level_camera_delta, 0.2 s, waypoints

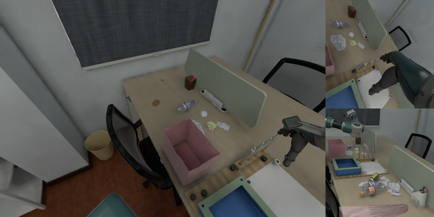R 387 397 226, 0 100 1, 44 -1 90, 96, tips 15 -12 123, 21 106 124, 4 106 125, -13 107 122, -28 104 102. Base. Head 42 45. Camera 1510, 0 71 71, 100 0 0

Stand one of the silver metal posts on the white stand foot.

R500525500500500500500 B500500500 E500500
